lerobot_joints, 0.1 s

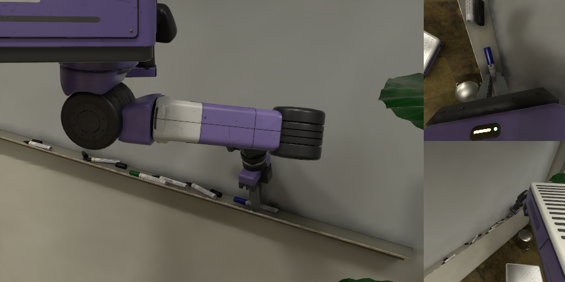R joints 25 90 -109 115 -113 61 -37, 759 255 877, 22 22 -95, 67 67 31, 14. Torso joints 424. Camera 256 -986 1548, 26 90 -34, 96 -26 4
{"j1.pos": 24.7, "j2.pos": 89.5, "j3.pos": -108.8, "j4.pos": 114.9, "j5.pos": -113.4, "j6.pos": 61.1, "j7.pos": -37.5, "grip.pos": 13, "t1.pos": 424.3}

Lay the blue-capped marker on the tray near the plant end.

{"j1.pos": 24.7, "j2.pos": 89.5, "j3.pos": -108.8, "j4.pos": 114.8, "j5.pos": -113.4, "j6.pos": 61.1, "j7.pos": -37.5, "grip.pos": 27, "t1.pos": 424.3}
